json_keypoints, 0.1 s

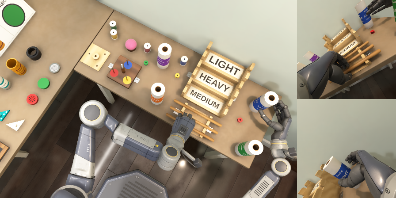R 755 -249 89, 46 88 -7, 89 -46 0, 65, tips 15 7 125, 21 87 125, 4 87 125, -12 88 122, -27 89 109. L 530 1 28, 25 0 -97, -97 0 -25, 20, tips 15 -29 124, 21 -64 125, 4 -64 125, -12 -65 122, -27 -67 109. Base. Camera 316 65 1080, 22 12 -97, 50 -86 0
{"right": {"points": [699.6, -354.9, 97.7, 717.5, -229.2, 89.2, 792.7, -268.6, 89.2], "thumb": [15.2, 6.9, 124.5], "index": [20.9, 86.8, 125.4], "middle": [4.1, 86.9, 125.3], "ring": [-12.4, 87.6, 121.6], "little": [-27.4, 89.1, 108.7]}, "left": {"points": [499.7, 0.4, 144.1, 510.3, 0.6, 22.9, 549.3, 0.8, 33.0], "thumb": [15.2, -29.0, 124.3], "index": [21.0, -64.2, 125.2], "middle": [4.1, -64.4, 125.0], "ring": [-12.5, -65.2, 121.7], "little": [-27.4, -66.8, 109.1]}, "base": [0.0, 0.0, 0.000]}

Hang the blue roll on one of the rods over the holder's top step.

{"right": {"points": [710.2, -334.9, 96.6, 730.2, -210.3, 88.1, 801.5, -247.7, 88.1], "thumb": [15.2, 8.7, 124.5], "index": [20.9, 85.2, 125.4], "middle": [4.1, 85.6, 125.3], "little": [-27.5, 88.9, 108.8]}, "left": {"points": [501.4, 0.7, 138.9, 512.2, 0.8, 17.7, 551.0, 1.0, 27.9], "thumb": [15.1, -28.8, 124.4], "index": [20.9, -64.4, 125.7], "middle": [4.1, -63.9, 125.5], "ring": [-12.5, -65.1, 121.7], "little": [-27.3, -66.7, 109.1]}}
